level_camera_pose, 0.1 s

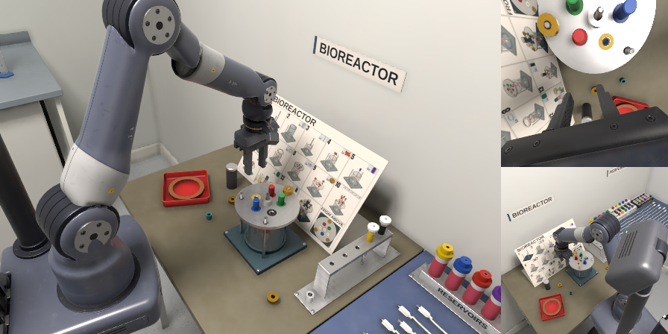R 25 596 791, 0 100 0, -74 -1 -67, 40. Base. Camera 772, 1 60 80, 100 -2 0
R506649448500600500426499433040 B500500500

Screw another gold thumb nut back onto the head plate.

R500654452500600499465499406040
